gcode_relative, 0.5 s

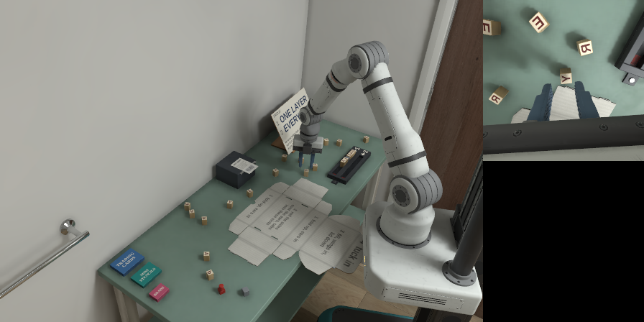R 385 -369 60, -1 1 -100, -100 1 1, 31. Base. Camera 365 1089 1123, 15 -79 -59, -98 -19 1

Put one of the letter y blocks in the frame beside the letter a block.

G91 G1 X-4.3 Y-2.5 Z-17.2 A0.0 B0.0 C0.5 S30.7
